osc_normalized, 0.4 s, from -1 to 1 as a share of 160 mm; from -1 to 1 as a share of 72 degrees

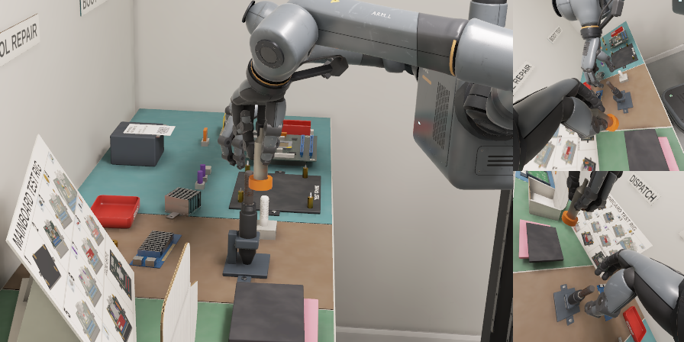R 464 64 215, 0 0 -100, 82 57 0, 57, tips 17 10 124, 27 83 125, 6 84 124, -13 40 67. L 468 239 280, 0 0 -100, -26 97 0, 12, tips 17 -32 124, 25 -61 125, 6 -60 124, -14 -43 56. Base. Camera 600 1472 696, -9 -94 -34, -100 9 3

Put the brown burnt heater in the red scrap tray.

[0.023, 0.024, -0.130, 0.000, 0.000, 0.000, 0.03, -0.001, 0.032, 0.000, -0.002, -0.039, 0.000, 0.000, -0.042, 0.000, 0.000, 0.000, 0.000, 0.000, 0.000, 0.000, 0.000, 0.000, 0.000, 0.99, 0.000, 0.000, 0.000, 0.000, 0.000, 0.000, 0.000, 0.000, 0.000, 0.000, 0.000, 0.000, 0.000, 0.000, 0.000]
